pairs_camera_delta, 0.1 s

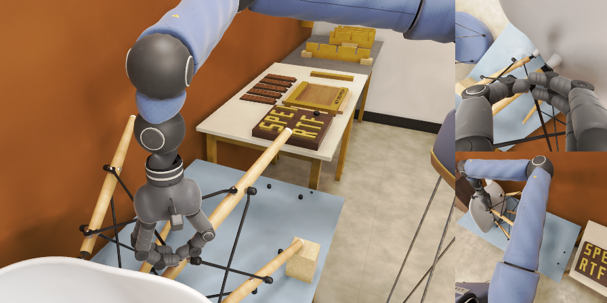R -97 198 663, 2 88 47, -96 14 -23, 0, tips 0 -13 159, 15 3 157, -15 12 160. Base. Camera 889, 0 -86 -51

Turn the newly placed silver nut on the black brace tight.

position x=+0 y=+0 z=+0 rotation rx=-0.1 ry=+0.1 rz=-0.1 grip=+6 thumb thumb_x=+0 thumb_y=-4 thumb_z=+0 index index_x=+0 index_y=+4 index_z=+0 middle middle_x=+0 middle_y=+4 middle_z=+0 | base forward=+0 left=+0 turn_left=+0.0
